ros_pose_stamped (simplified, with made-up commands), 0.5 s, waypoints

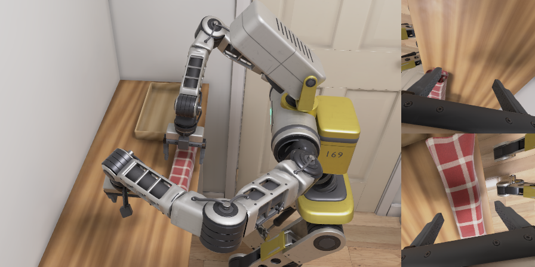R 372 14 69, 6 -1 -100, -100 -1 -6, 102. L 474 242 115, 1 -32 -95, 100 1 0, 102. Base. Camera 213 934 952, 9 -76 -64, -99 -11 0
right_pose: {position: {x: 0.3717, y: 0.0142, z: 0.0695}, orientation: {x: -0.710, y: 0.704, z: -0.025, w: 0.021}}
right_gripper: {position: 0.1021}
left_pose: {position: {x: 0.4741, y: 0.2417, z: 0.1145}, orientation: {x: 0.694, y: 0.701, z: -0.113, w: 0.116}}
left_gripper: {position: 0.1020}
base: {forward: 0.0000, left: 0.0000, turn_left: 0.000}

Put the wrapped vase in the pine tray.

right_pose: {position: {x: 0.3737, y: 0.0144, z: 0.0495}, orientation: {x: -0.711, y: 0.703, z: -0.006, w: 0.005}}
left_pose: {position: {x: 0.4740, y: 0.2416, z: 0.1152}, orientation: {x: 0.694, y: 0.701, z: -0.113, w: 0.116}}
base: {forward: -0.0004, left: 0.0000, turn_left: 0.000}
